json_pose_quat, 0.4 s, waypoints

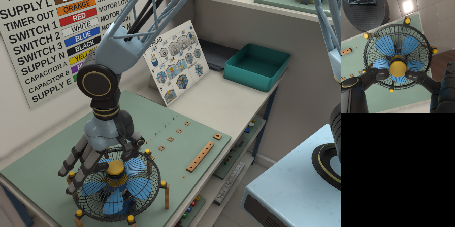R 460 404 208, 1 1 -100, 9 100 1, 36, tips 0 -33 158, 30 123 159, 0 27 160, -30 125 157. Base. Camera -1 584 763, 61 -49 -63, -61 -79 2
{"arm": {"position": [0.460, 0.404, 0.208], "rotation": [0.004, 0.043, 0.999, 0.006], "gripper": 0.036, "thumb": [0.000, -0.033, 0.158], "index": [0.030, 0.123, 0.159], "middle": [0.000, 0.027, 0.160], "ring": [-0.030, 0.125, 0.157]}, "base": [0.000, 0.000, 0.000]}

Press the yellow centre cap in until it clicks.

{"arm": {"position": [0.460, 0.405, 0.206], "rotation": [0.002, 0.043, 0.999, 0.003], "gripper": 0.022, "thumb": [0.000, -0.026, 0.158], "index": [0.030, 0.124, 0.158], "middle": [0.000, 0.019, 0.160]}}
